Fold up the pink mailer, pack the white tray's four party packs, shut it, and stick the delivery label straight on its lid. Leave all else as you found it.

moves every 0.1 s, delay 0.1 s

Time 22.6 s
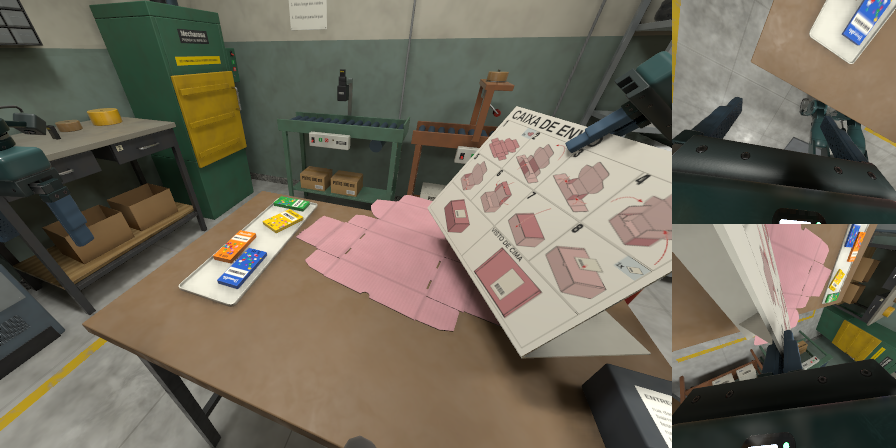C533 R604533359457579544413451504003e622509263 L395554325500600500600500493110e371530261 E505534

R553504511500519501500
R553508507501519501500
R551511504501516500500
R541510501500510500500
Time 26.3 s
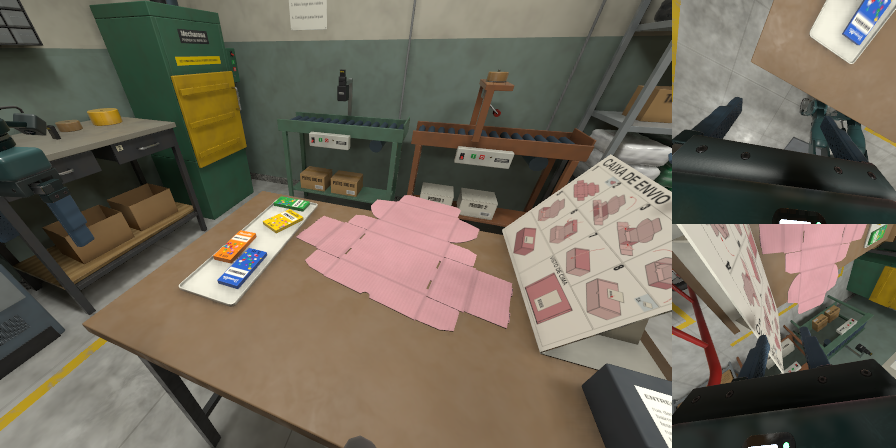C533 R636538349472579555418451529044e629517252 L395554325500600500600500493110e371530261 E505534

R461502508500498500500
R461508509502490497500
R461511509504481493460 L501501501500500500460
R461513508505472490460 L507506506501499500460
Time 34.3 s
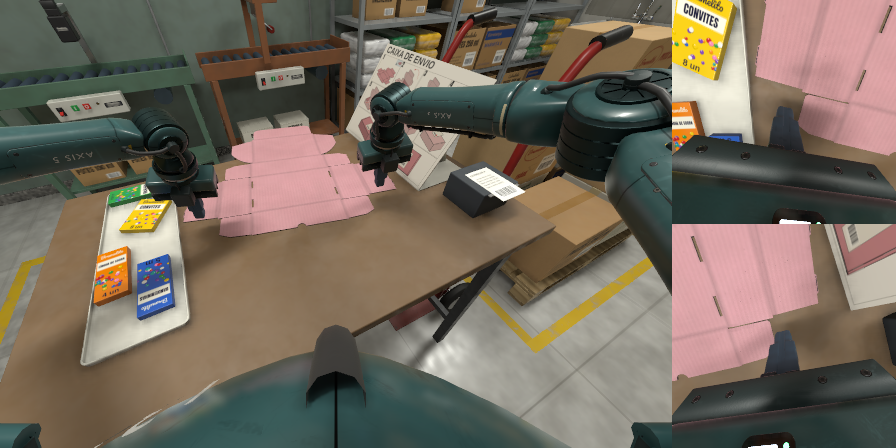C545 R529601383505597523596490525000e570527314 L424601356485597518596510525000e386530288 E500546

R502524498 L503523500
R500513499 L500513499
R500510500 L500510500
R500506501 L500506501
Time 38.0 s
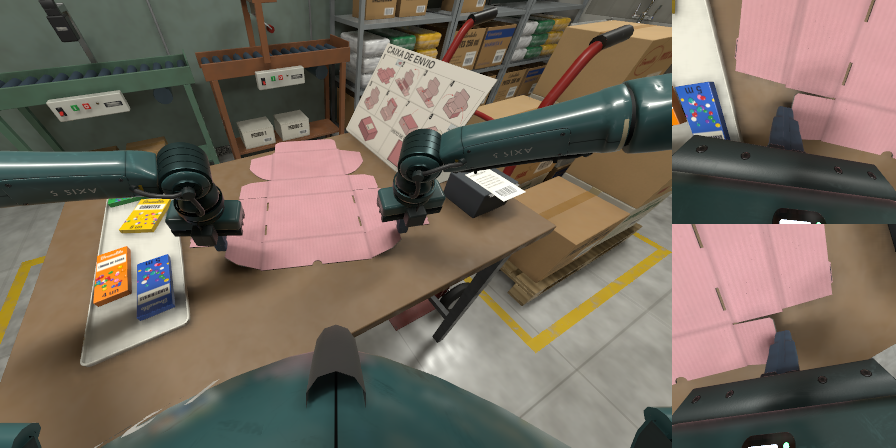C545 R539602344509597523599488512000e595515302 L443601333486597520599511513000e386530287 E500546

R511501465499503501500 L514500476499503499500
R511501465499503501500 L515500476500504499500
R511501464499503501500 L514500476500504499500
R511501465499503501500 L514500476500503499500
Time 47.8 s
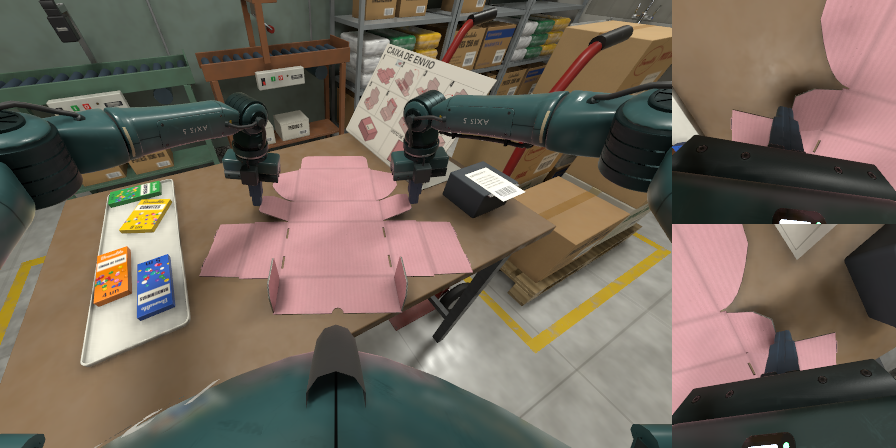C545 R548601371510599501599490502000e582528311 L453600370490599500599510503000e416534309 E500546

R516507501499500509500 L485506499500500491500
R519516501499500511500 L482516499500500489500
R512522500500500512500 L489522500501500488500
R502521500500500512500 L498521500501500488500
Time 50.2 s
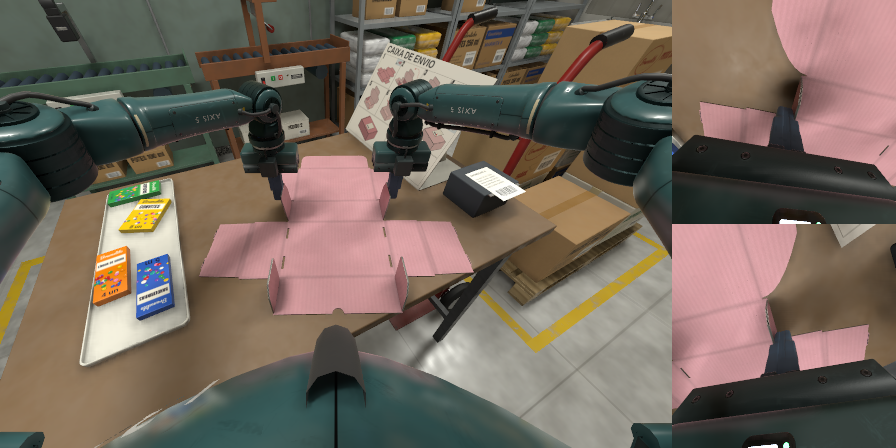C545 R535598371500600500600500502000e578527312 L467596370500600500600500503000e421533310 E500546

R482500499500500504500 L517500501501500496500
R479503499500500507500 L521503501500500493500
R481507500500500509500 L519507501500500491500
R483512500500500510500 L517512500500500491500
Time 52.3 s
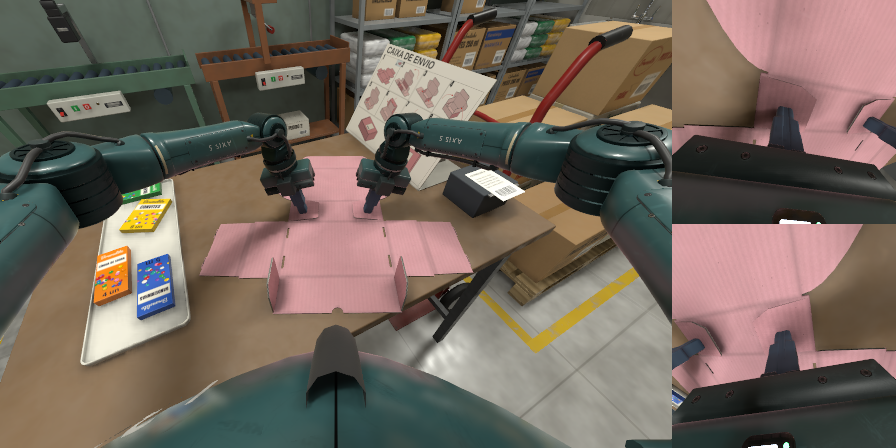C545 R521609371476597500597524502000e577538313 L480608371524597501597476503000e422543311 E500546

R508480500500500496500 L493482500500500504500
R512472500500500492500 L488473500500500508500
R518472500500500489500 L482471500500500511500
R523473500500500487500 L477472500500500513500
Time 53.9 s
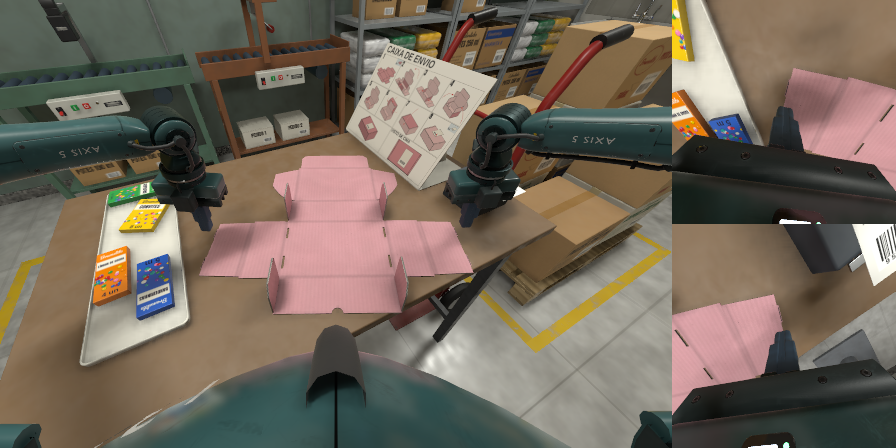C545 R575601347509600500600491502000e613524290 L428600344491600500600509503000e385531287 E500546

R513506490 L488506490
L496502497
hold
L500500500
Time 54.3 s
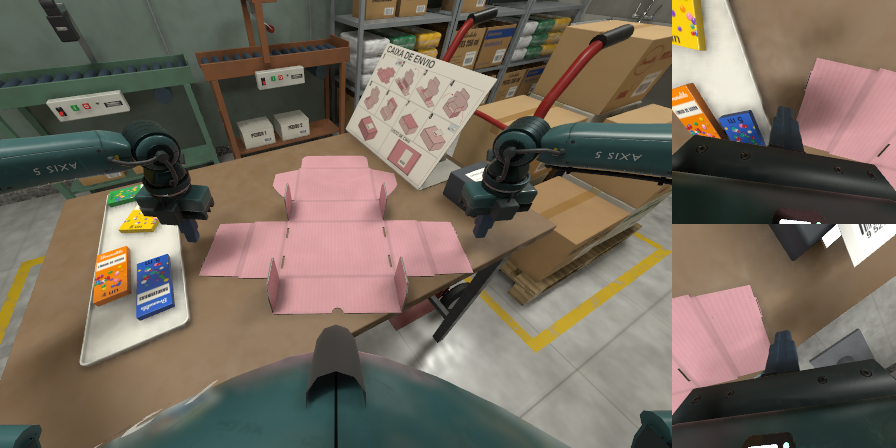C545 R578602344510599501599490502000e616524288 L425601341490599500599510503000e383531284 E500546

R500502500 L500502500
R498513500e496501505 L501511501
R495523500 L502521503
R495524500 L503522503
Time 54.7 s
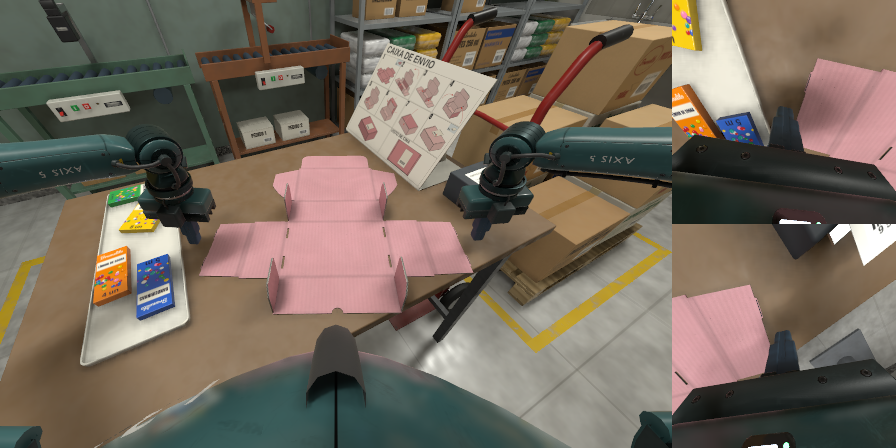C545 R577607344511599500599489502000e615525290 L425606342490599500599510503000e384533285 E500546

R496518501 L503517501
R495509500 L505508500
R493503500 L507502500500501500500
R490503500 L509501500
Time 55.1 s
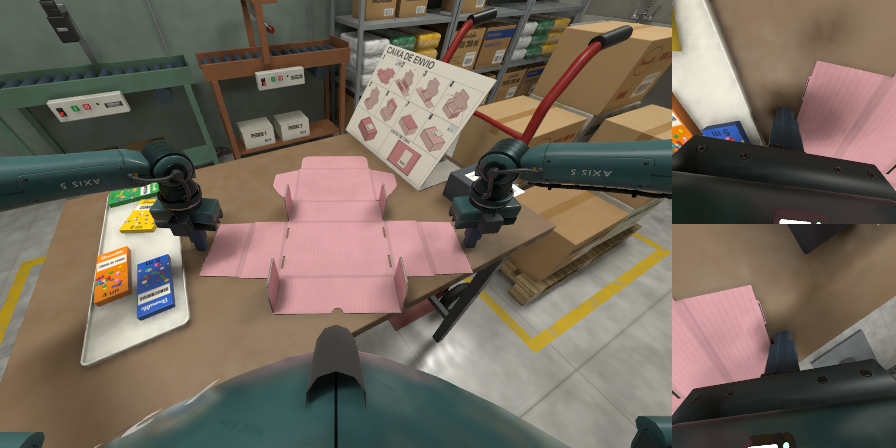C545 R576611344511599501599489502000e613527292 L427610342489599500599511502000e385535287 E500546

R489502499 L509500501
R491500499 L506498501
R494497500 L503495500
R495491500 L503490500
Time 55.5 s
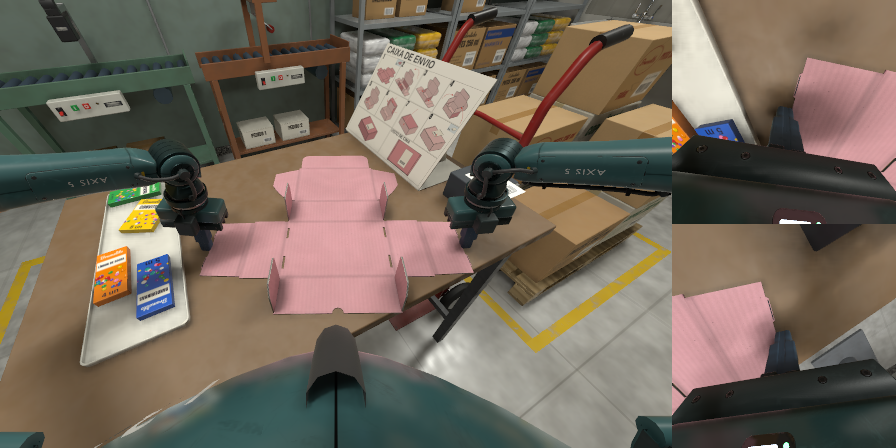C545 R574611344512599500599488502000e613527292 L429609342489599500599511502000e386535288 E500546

R495486500500500501500 L504486500
R493482499 L507483500500500499500
R490481500 L509481500e502488501
R487480500 L513480501e504488503
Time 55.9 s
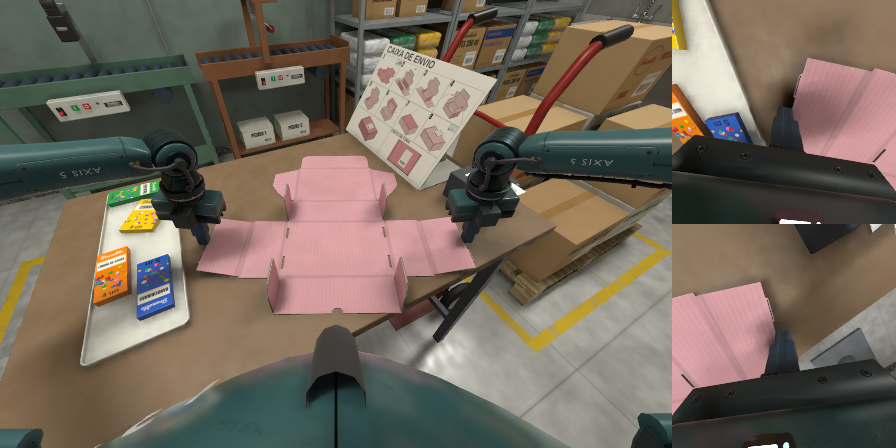C545 R573604344512599500599488502000e613524292 L430602342489599500599511502000e386531288 E500546

R485480500 L515480501
R482481499 L518481501
R483485499e494491504 L517485500
R495496499e499495500 L505496500
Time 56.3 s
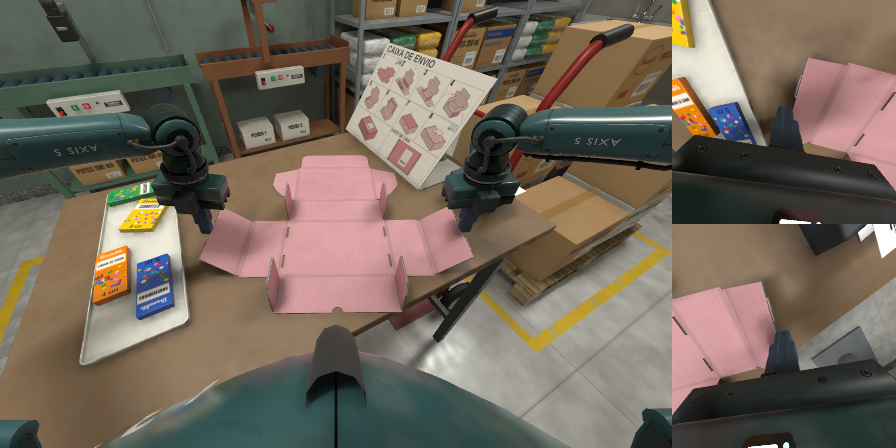C545 R567596344512599501599488502000e611521293 L435595342489599500599511502000e388528290 E500546

R510507500 L490508500
R519515500 L481516500
R518516497 L482515499500499499500
R509510480500500501500 L499507499500492498500
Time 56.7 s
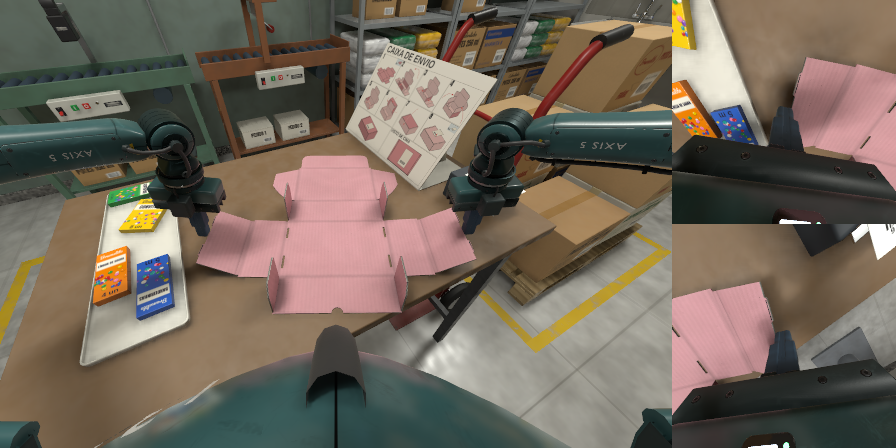C545 R572600344511599500599489502000e613522291 L430599342490599500599510502000e386529288 E500546

R497501463500500502500 L516498499499485497540
R487497454500500502500 L527495499498482497540
R480499454500500502500e511498485 L529497499498481497540
R476500456499500502500e506497491 L530499500499481496540
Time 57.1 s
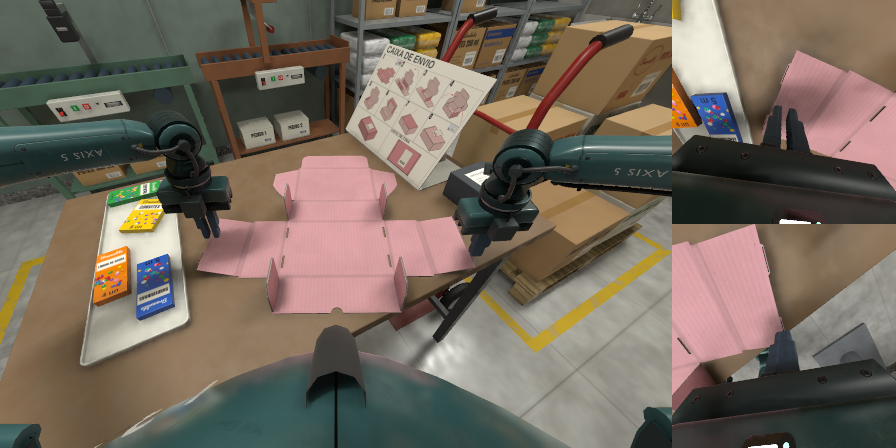C545 R569601326508600501600492502000e620523282 L438598342495600496596506526017e389530291 E500546

R475500457499500502500e502498496 L530499499499482496540
R473501457499500503500e500498499 L529500499499482496540
R471501459e498499504 L529500499498481496540
R466502465500500502500e489499515 L529500500498481496540
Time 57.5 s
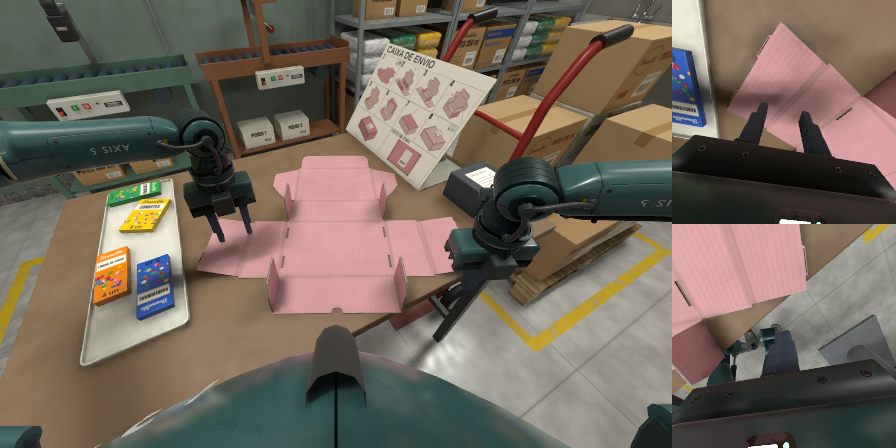C545 R557601309505600500600495502000e620522282 L451598341502600493586502551053e394531296 E500546

R460504472500500502500e480498526 L530500500499482496537
R455505480499500503500e469497534 L529500499499482497500
R454505487499500503500 L529500499498481496500
R460505493 L530500500498481496500
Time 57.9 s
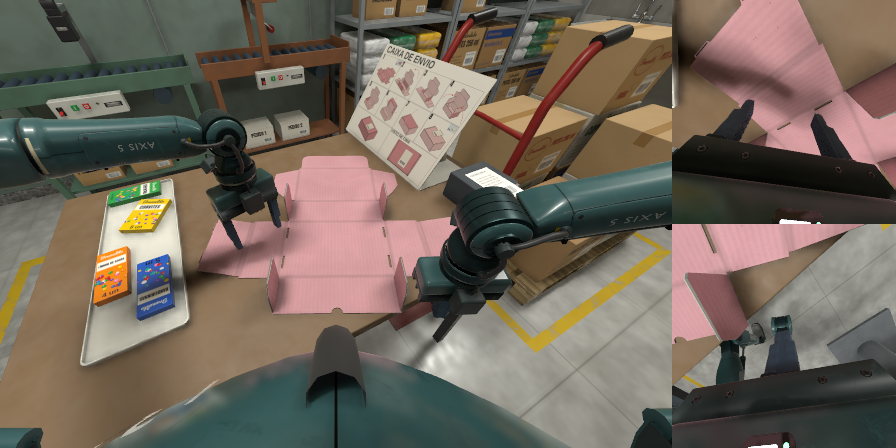C545 R539603299502600500600498502000e608522295 L463598341509599492569500572089e400531300 E500546

R471504496500500502500 L530501501499482496500
R485502497 L529501500499482497500
R495500499 L529502500499481496500
L530502500499481496500
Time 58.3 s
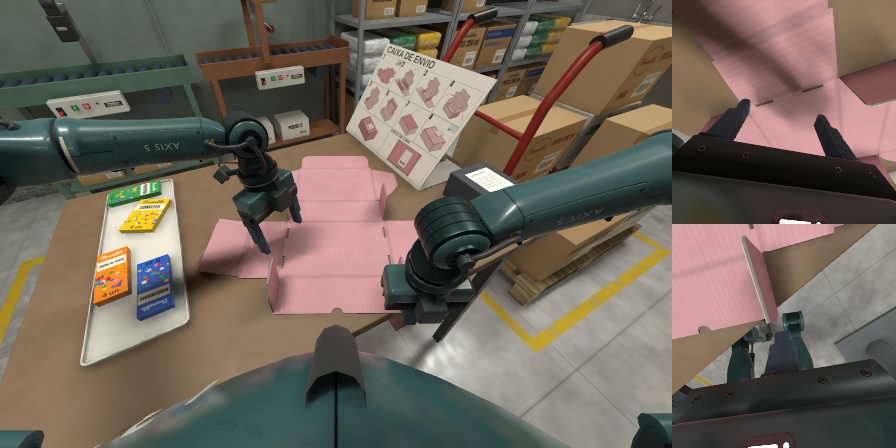C545 R532604298500600500600500502000e601522301 L476599341516598493547498588090e405533303 E500546

L529503501499482496500
L529503501498482496500
L529503502498481496500e515499507
L529502502499481496500
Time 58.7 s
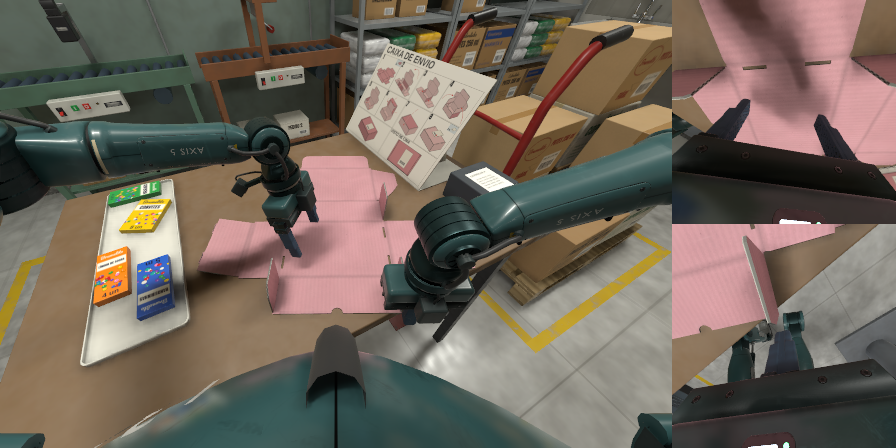C545 R532604298500600500600500502000e601522300 L488600342523597496521499598090e411534307 E500546

L528502501499482497500
L523502500499486497500
L517502501500490498500
L509501501500494499500
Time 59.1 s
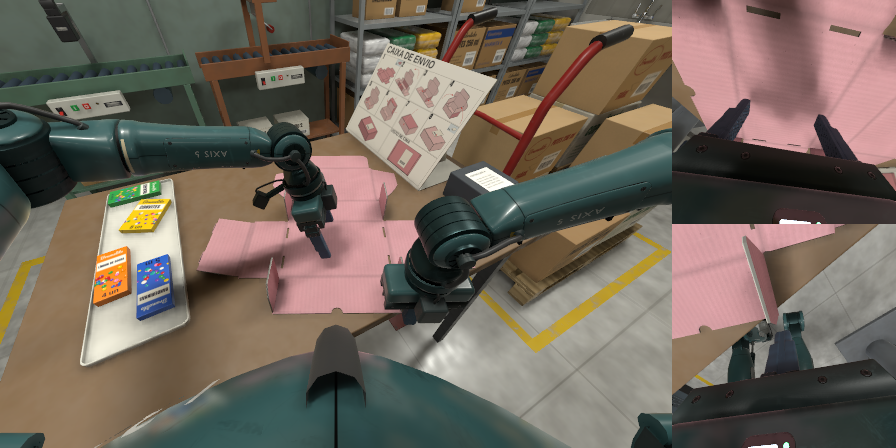C545 R532604298500600500600500502000e601522300 L498601342527596500500500600090e417534309 E500546

hold
hold
hold
R499504504 L499510500
R499508507 L499521500
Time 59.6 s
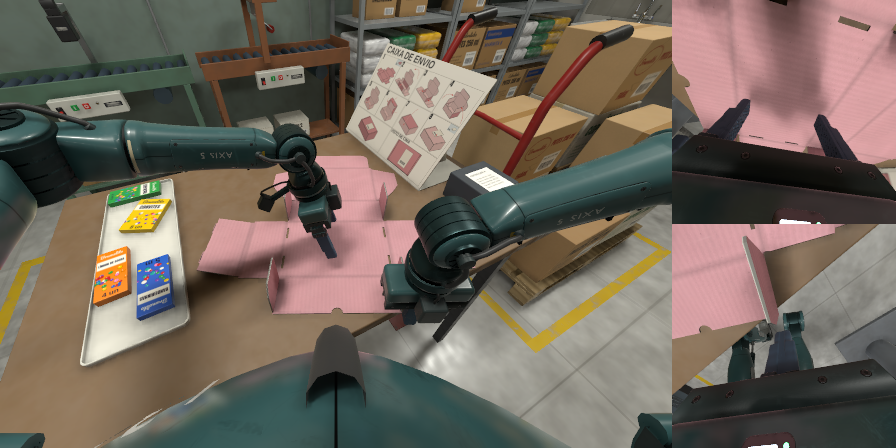C545 R532604298500600500600500502000e601523301 L499601342527596501498500600090e417534309 E500546

R500507509 L500524501
R500503509 L500519501
R500501508500501500500 L500516500
R499500508 L499518499
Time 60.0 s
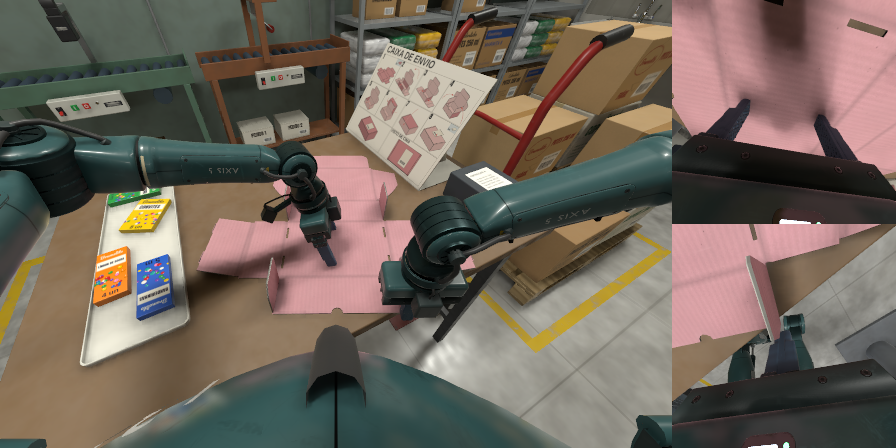C545 R531606302500600500600500502000e601524301 L499609343528596501498500600090e418538310 E500546

R500494508 L499519499
R500487510 L499520499
R500482513e501488496
R500481517e501486496
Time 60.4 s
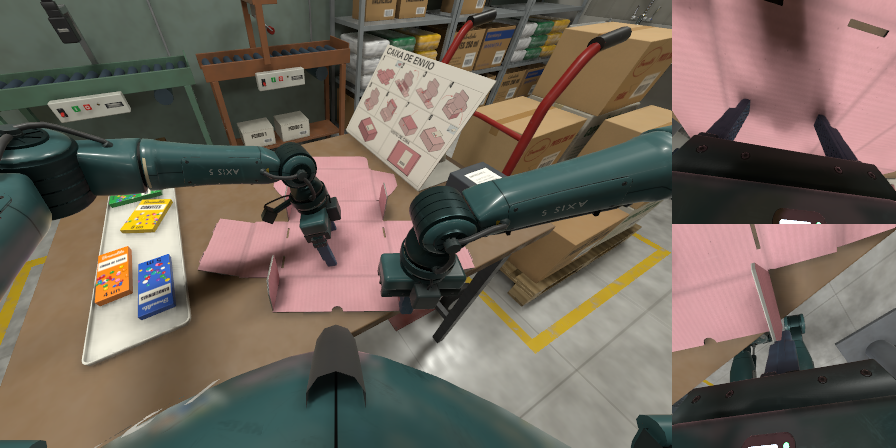C545 R531603304500600499600500502000e601522301 L499609344528596501498500600090e418539310 E500546

R500481521 L499520498500501501500
R500481524
R500484528
R499488530
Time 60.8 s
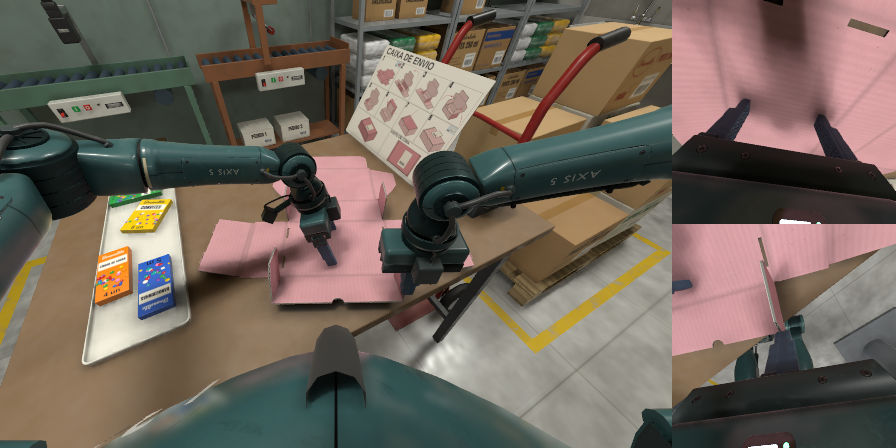C545 R531595311500600499600500502000e601518300 L499609344528596501497500600090e418539311 E500546

R500493531
R500497531
R500502530
R500505529
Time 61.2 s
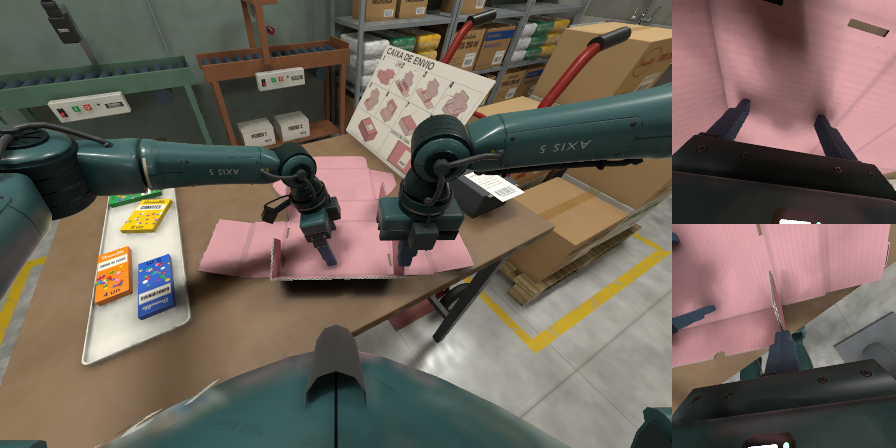C545 R531591322500600500600500501000e599518301 L499609344528596501497500600090e418539310 E500546

R500508526
R500509522
R501509517e496502503
R501508511
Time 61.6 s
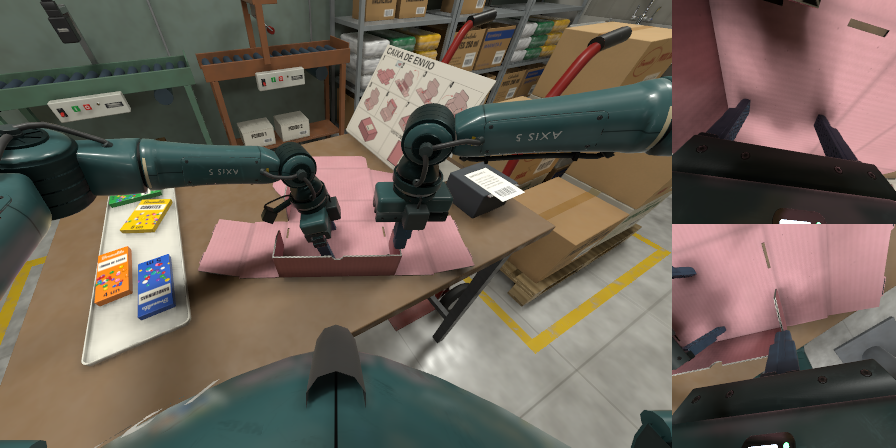C545 R531592331500600500600500501000e597519303 L499609344528596501497500600090e418539310 E500546

R501503498
R501499485500500500500
R501497473
R502497467
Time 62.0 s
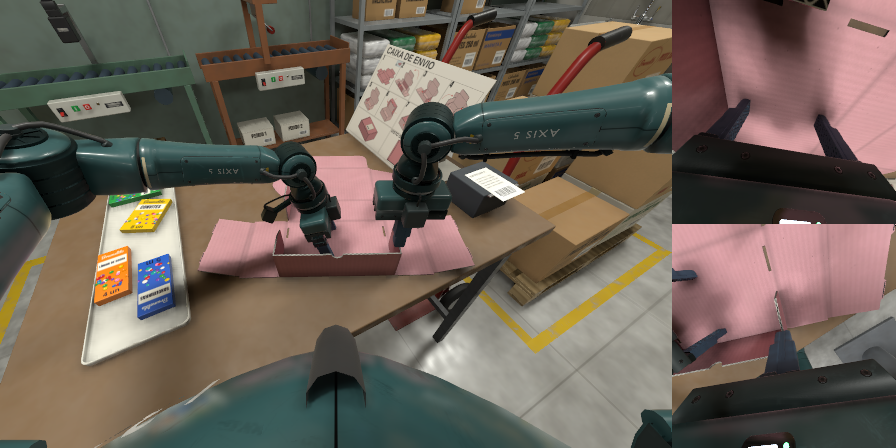C545 R531591328500600500600500502000e599518302 L499609344528596501497500600090e418538310 E500546

R502501466
R501500471e506494494
R500484491e501489495
R499470515e498486496
